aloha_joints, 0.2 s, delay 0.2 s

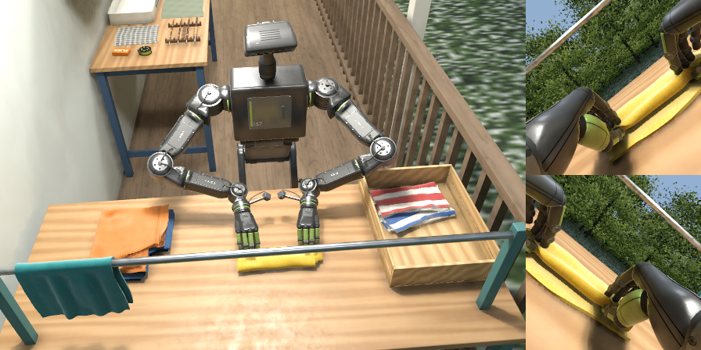R joints 62 39 -101 112 -22 -67 101, 526 -86 835, 60 9 -80, 78 16 60, 10, tips 17 30 124, 23 55 126, 3 55 126, -13 56 123, -31 58 111. L joints 70 36 -111 113 -20 -70 108, 523 78 836, 59 -10 -80, -78 15 -60, 7, tips 17 -32 123, 19 -53 126, 3 -55 126, -14 -57 123, -30 -57 111. Torso joints 391. Base. Camera 1586 -81 2119, -75 2 -66, 6 100 -3
[1.214, 0.637, -1.933, 1.964, -0.351, -1.230, 1.878, 0.07, 0.017, -0.032, 0.123, 0.019, -0.053, 0.126, 0.003, -0.055, 0.126, -0.014, -0.057, 0.123, -0.030, -0.057, 0.111, 1.081, 0.688, -1.769, 1.963, -0.390, -1.168, 1.759, 0.11, 0.017, 0.030, 0.124, 0.023, 0.055, 0.126, 0.003, 0.055, 0.126, -0.013, 0.056, 0.123, -0.031, 0.058, 0.111, 0.391, 0.000, 0.000, 0.000]

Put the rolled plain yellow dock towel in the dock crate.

[1.320, 0.663, -1.903, 1.995, -0.017, -1.120, 1.771, 0.58, 0.015, -0.012, 0.125, 0.021, -0.082, 0.125, 0.004, -0.082, 0.125, -0.012, -0.082, 0.122, -0.027, -0.083, 0.110, 1.195, 0.707, -1.761, 1.994, -0.050, -1.109, 1.656, 0.58, 0.015, 0.011, 0.124, 0.021, 0.082, 0.125, 0.004, 0.082, 0.125, -0.012, 0.082, 0.122, -0.027, 0.084, 0.109, 0.391, 0.000, 0.000, 0.000]
